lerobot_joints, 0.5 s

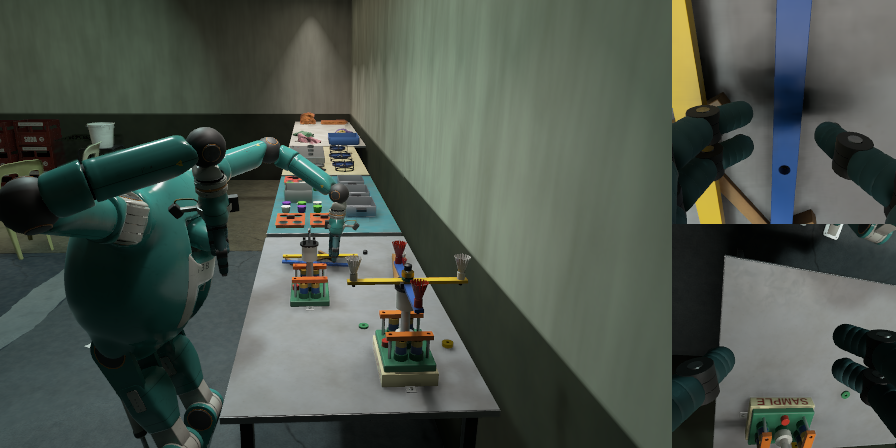R joints 89 112 -51 119 129 -96 -77, 314 -346 1137, -1 21 -98, -40 90 20, 60, tips 0 -39 145, 12 37 147, -12 38 146. L joints 87 88 -99 89 -76 64 -67, 435 484 844, -7 0 -100, 16 -99 -1, 37, tips 0 28 145, 12 -27 147, -12 -26 147. Torso joints 465. Base. Camera 662 -1288 1506, -12 95 -29, 99 13 1
{"right_j1.pos": 89.1, "right_j2.pos": 112.0, "right_j3.pos": -51.0, "right_j4.pos": 118.8, "right_j5.pos": 129.1, "right_j6.pos": -95.8, "right_j7.pos": -76.5, "right_grip.pos": 47, "right_thumb_x.pos": 0.0, "right_thumb_y.pos": -39.2, "right_thumb_z.pos": 145.4, "right_index_x.pos": 11.5, "right_index_y.pos": 37.4, "right_index_z.pos": 146.8, "right_middle_x.pos": -11.5, "right_middle_y.pos": 37.6, "right_middle_z.pos": 146.4, "left_j1.pos": 86.7, "left_j2.pos": 88.1, "left_j3.pos": -99.4, "left_j4.pos": 88.6, "left_j5.pos": -75.9, "left_j6.pos": 64.3, "left_j7.pos": -66.8, "left_grip.pos": 29, "left_thumb_x.pos": 0.0, "left_thumb_y.pos": 27.6, "left_thumb_z.pos": 145.3, "left_index_x.pos": 11.5, "left_index_y.pos": -26.7, "left_index_z.pos": 146.7, "left_middle_x.pos": -11.5, "left_middle_y.pos": -26.4, "left_middle_z.pos": 146.7, "t1.pos": 465.3, "forward.pos": 0.0, "left.pos": 0.0, "turn_left.pos": 0.0}

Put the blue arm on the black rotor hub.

{"right_j1.pos": 89.1, "right_j2.pos": 112.1, "right_j3.pos": -51.0, "right_j4.pos": 118.9, "right_j5.pos": 129.1, "right_j6.pos": -95.8, "right_j7.pos": -76.5, "right_grip.pos": 48, "right_thumb_x.pos": 0.0, "right_thumb_y.pos": -39.4, "right_thumb_z.pos": 145.4, "right_index_x.pos": 11.5, "right_index_y.pos": 37.8, "right_index_z.pos": 146.8, "right_middle_x.pos": -11.5, "right_middle_y.pos": 37.5, "right_middle_z.pos": 146.5, "left_j1.pos": 83.4, "left_j2.pos": 86.4, "left_j3.pos": -99.1, "left_j4.pos": 86.6, "left_j5.pos": -74.2, "left_j6.pos": 60.7, "left_j7.pos": -67.9, "left_grip.pos": 17, "left_thumb_x.pos": 0.0, "left_thumb_y.pos": 19.2, "left_thumb_z.pos": 145.3, "left_index_x.pos": 11.5, "left_index_y.pos": -18.5, "left_index_z.pos": 146.7, "left_middle_x.pos": -11.5, "left_middle_y.pos": -18.2, "left_middle_z.pos": 146.7, "t1.pos": 465.2, "forward.pos": 0.0, "left.pos": 0.1, "turn_left.pos": 0.0}
